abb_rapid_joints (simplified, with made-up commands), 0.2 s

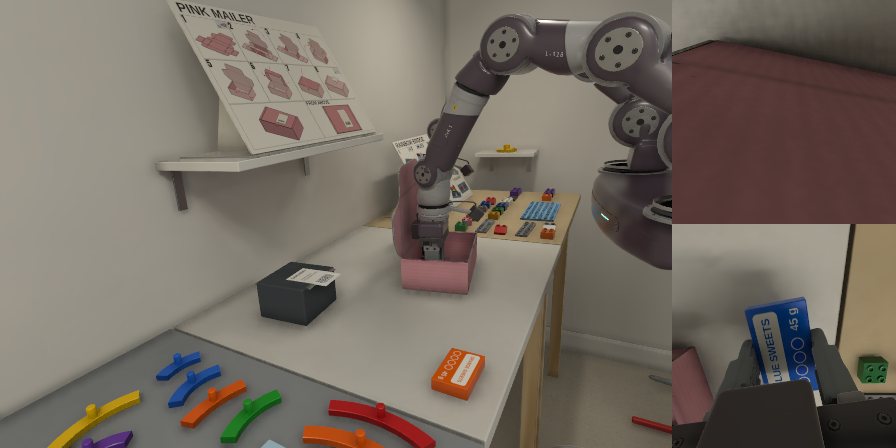R joints 9 33 21 90 4 25 -13, 522 -253 890, 19 0 -98, 2 -100 0, 49. L joints -23 41 25 84 0 30 23, 455 23 820, -1 0 -100, 1 -100 0, 49. Torso joints 687. Base. Camera 300 878 1181, 40 -88 -27, -92 -39 -8
T_ROB_R: MoveAbsJ [8.7,33.1,20.6,90.2,3.8,25.2,-13.1], v10, fine, tool0;
T_ROB_R: g_MoveTo 48.8;
T_ROB_L: MoveAbsJ [-22.8,41.4,24.7,84.3,-0.1,30.0,23.2], v10, fine, tool0;
T_ROB_L: g_MoveTo 48.8;
Set_torso [687.0];
Set_base [0.0,0.0,0.0];

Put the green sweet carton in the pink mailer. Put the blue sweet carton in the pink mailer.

T_ROB_R: MoveAbsJ [8.7,24.6,24.3,100.5,4.6,20.2,-14.0], v300, fine, tool0;
T_ROB_R: g_MoveTo 46.5;
T_ROB_L: MoveAbsJ [-22.7,41.2,25.0,84.6,-0.3,29.0,23.3], v10, fine, tool0;
T_ROB_L: g_MoveTo 62.8;
Set_base [0.0,-0.1,0.0];
